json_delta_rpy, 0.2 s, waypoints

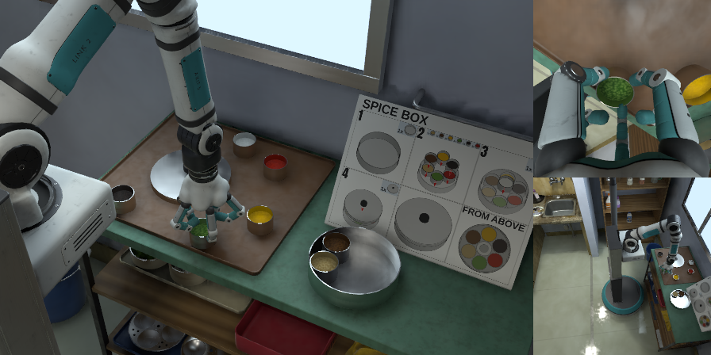R 431 -116 47, 0 0 -100, -22 -97 0, 51, tips 0 -43 147, 29 -10 146, 16 22 108, -17 24 147, -26 -8 108. Base. Camera -487 -674 1101, 69 31 -65, 41 -91 0

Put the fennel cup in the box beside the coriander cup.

{"arm": {"position": {"x": 0.0, "y": 0.0, "z": 0.1}, "grip": 0.22, "thumb": {"thumb_x": 0.0, "thumb_y": 4.4, "thumb_z": -1.0}, "index": {"index_x": -4.1, "index_y": 1.0, "index_z": -1.1}, "middle": {"middle_x": 0.0, "middle_y": 0.1, "middle_z": -0.1}, "ring": {"ring_x": 4.4, "ring_y": -8.2, "ring_z": -3.3}, "little": {"little_x": -0.4, "little_y": -0.2, "little_z": 0.0}}, "base": {"forward": 0.1, "left": -0.1, "turn_left": 0.0}}
